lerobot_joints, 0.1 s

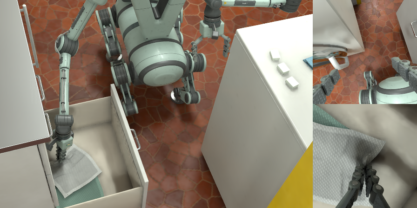R joints 8 34 -3 69 26 -71 57, 495 -519 175, 12 -17 -98, -90 -43 -4, 3. L joints 87 49 -76 141 77 -99 89, 413 130 593, 34 0 -94, 0 -100 0, 116. Torso joints 20. Camera 1499 -486 1964, -54 21 -81, 26 96 7
{"right_j1.pos": 8.3, "right_j2.pos": 33.9, "right_j3.pos": -2.5, "right_j4.pos": 68.9, "right_j5.pos": 25.5, "right_j6.pos": -70.8, "right_j7.pos": 57.0, "right_grip.pos": 3, "left_j1.pos": 86.6, "left_j2.pos": 48.9, "left_j3.pos": -76.2, "left_j4.pos": 140.8, "left_j5.pos": 77.1, "left_j6.pos": -98.9, "left_j7.pos": 89.3, "left_grip.pos": 100, "t1.pos": 20.1}

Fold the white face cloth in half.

{"right_j1.pos": 10.3, "right_j2.pos": 34.2, "right_j3.pos": -2.8, "right_j4.pos": 71.4, "right_j5.pos": 25.3, "right_j6.pos": -74.9, "right_j7.pos": 58.0, "right_grip.pos": 0, "left_j1.pos": 86.6, "left_j2.pos": 48.9, "left_j3.pos": -76.2, "left_j4.pos": 140.8, "left_j5.pos": 77.1, "left_j6.pos": -98.9, "left_j7.pos": 89.3, "left_grip.pos": 100, "t1.pos": 20.1}
